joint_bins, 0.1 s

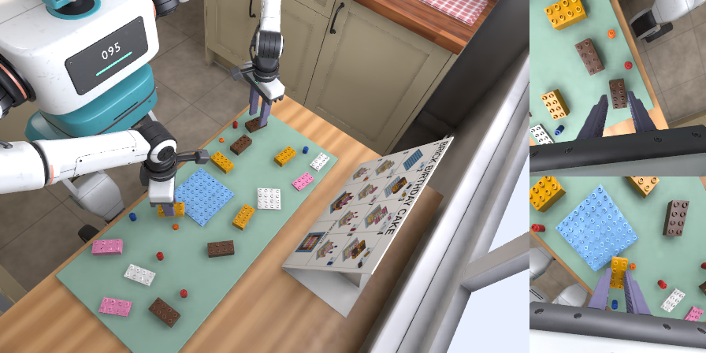R joints 120 27 -123 117 -72 63 38, 377 -109 64, 0 0 -100, 64 -77 0, 24. L joints 118 63 -124 124 -84 76 -54, 371 278 54, 0 0 -100, -94 35 0, 40. Torso joints 275. Base. Camera 723 -365 866, -22 50 -84, 82 56 12

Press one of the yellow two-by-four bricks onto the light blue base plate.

130 123 126 126 132 125 142 0 128 128 128 128 128 128 128 79 127 128 128 128
